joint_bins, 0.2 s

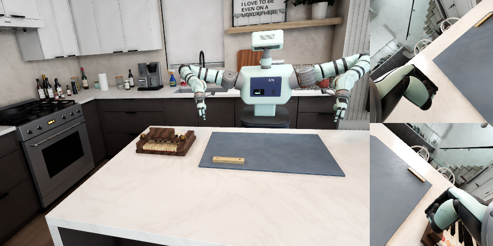R joints 63 106 -63 128 83 -44 65, 450 -323 1035, 8 17 -98, 99 7 9, 0, tips 18 37 68, 14 41 105, 5 37 62. L joints 87 111 -91 135 73 -44 78, 422 326 1031, 10 -17 -98, -99 -2 -10, 0, tips 18 -37 68, 15 -39 104, 5 -37 63. Torso joints 262. Base. Camera 1670 -18 1450, -89 -31 -33, -30 95 -8

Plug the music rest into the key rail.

112 115 123 127 85 137 156 0 128 128 128 128 128 128 128 128 128 109 115 120 127 76 139 166 0 128 128 128 128 128 128 128 128 128 128 128 128 128
